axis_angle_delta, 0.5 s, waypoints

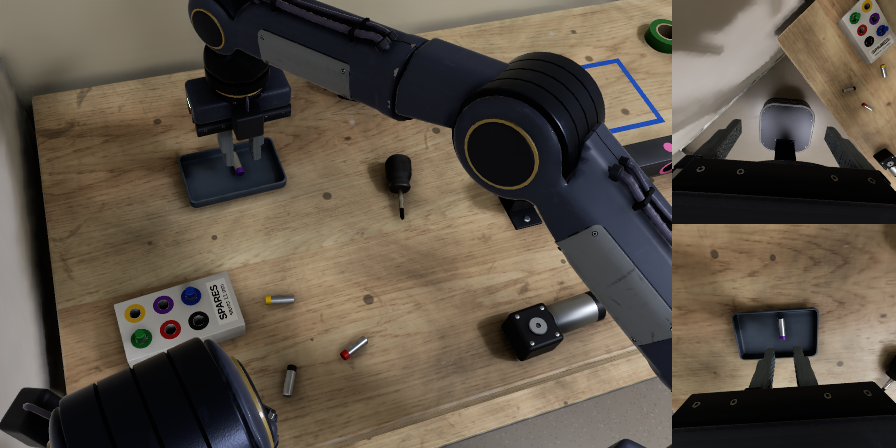R 665 -343 913, 0 0 -100, -67 -74 0, 24. L 442 57 1081, 0 0 -100, 0 -100 0, 110. Camera 373 96 1579, 18 -51 -84, -89 -45 9

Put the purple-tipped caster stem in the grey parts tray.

right position: -0.3 0.1 5.8; rotation: 0.21 0.98 0.08 0.2
left position: 0.0 0.0 0.0; rotation: -0.53 -0.84 0.03 0.1
